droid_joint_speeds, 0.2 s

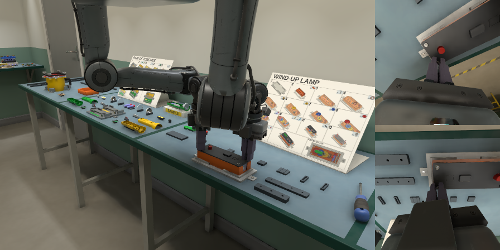R joints -4 -2 -34 91 71 -85 134, 337 -101 859, 0 0 -100, -16 99 0, 8. L joints -3 6 -27 94 -71 -86 -122, 288 59 860, 0 0 -100, -64 -77 0, 8. Torso joints 608. Base. Camera -362 -514 1245, 67 66 -34, 70 -71 0

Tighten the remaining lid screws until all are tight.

[0.00, 0.00, 0.00, 0.00, 0.00, 0.00, 0.00, 0.75, 0.00, 0.00, 0.01, 0.00, -0.01, 0.00, 0.00, 0.76, 0.000, 0.000, 0.000, 0.00]
